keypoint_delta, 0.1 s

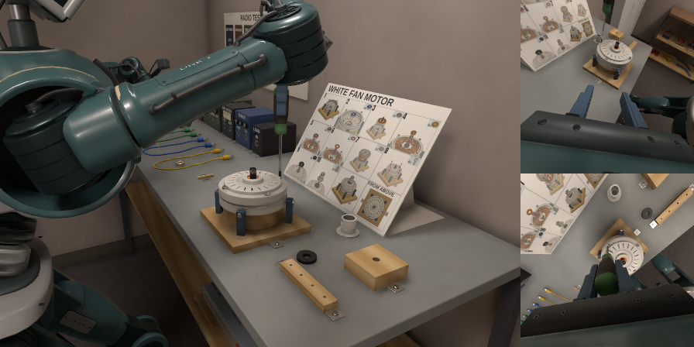R 46 173 834, 1 100 1, -10 1 -99, 29. L -207 243 977, 65 55 -52, -62 -1 -78, 48. Base. Camera 436, 0 36 93, 100 0 0

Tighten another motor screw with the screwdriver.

R501501499505500469491500531 L500500500 B500500500
